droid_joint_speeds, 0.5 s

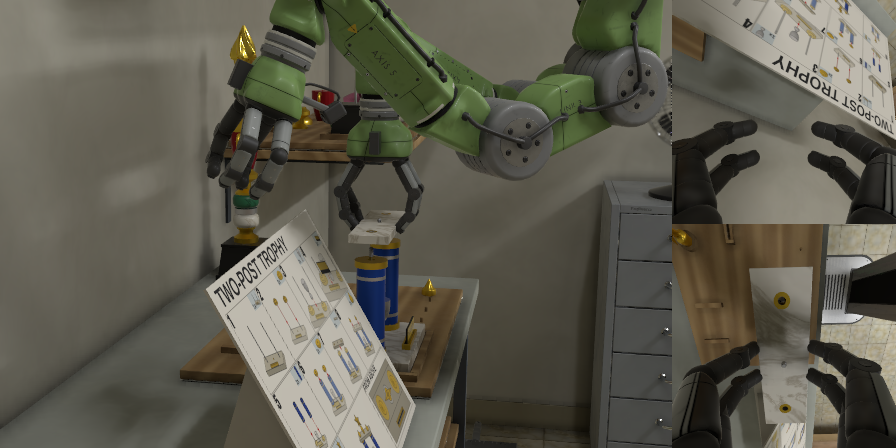R joints -44 -3 60 59 110 160 -26, 397 112 981, 0 0 -100, -100 -1 0, 50, tips 18 -33 146, 18 33 146, -18 33 146, -18 -33 146. L joints 34 0 57 78 125 144 31, 507 471 1083, 35 19 -92, -49 87 -1, 54, tips 18 35 134, 18 -35 134, -18 -34 134, -18 35 134. Torso joints 771. Base. Camera 157 1587 1270, 20 -96 -19, -98 -20 0

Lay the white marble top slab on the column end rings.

[0.01, 0.00, -0.12, 0.04, 0.20, -0.23, 0.20, 0.72, 0.000, 0.000, 0.000, 0.000, 0.000, 0.000, 0.000, 0.000, 0.000, 0.000, 0.000, 0.000, 0.00, 0.00, 0.00, 0.00, 0.00, 0.00, 0.00, 0.57, 0.000, 0.000, 0.000, 0.000, 0.000, 0.000, 0.000, 0.000, 0.000, 0.000, 0.000, 0.000, 0.000, 0.000, 0.000, 0.000]
